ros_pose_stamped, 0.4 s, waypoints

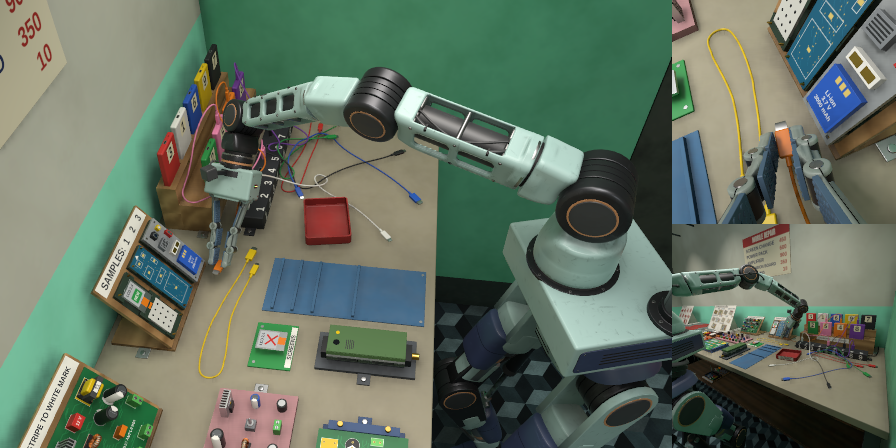R 615 -276 55, 29 57 -77, 89 -46 0, 15. Base. Camera 547 647 1044, -13 -69 -71, -98 18 0
pose: {position: {x: 0.6153, y: -0.2764, z: 0.0550}, orientation: {x: -0.805, y: -0.487, z: -0.289, w: 0.176}}
gripper: {position: 0.0148}
base: {forward: 0.0000, left: 0.0000, turn_left: 0.000}

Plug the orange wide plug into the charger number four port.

pose: {position: {x: 0.5898, y: -0.3175, z: 0.1208}, orientation: {x: -0.714, y: -0.626, z: -0.311, w: 0.034}}
gripper: {position: 0.0000}
base: {forward: 0.0000, left: -0.0001, turn_left: 0.000}
